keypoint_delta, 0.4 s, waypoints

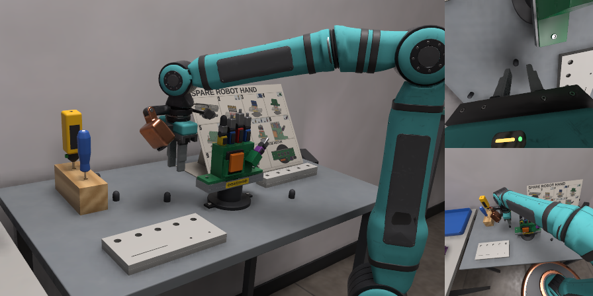R -94 368 1056, 0 100 0, 64 0 -77, 32. Camera 474, 2 29 96, 100 -7 0

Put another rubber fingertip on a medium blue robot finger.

R480570500499500500499500500
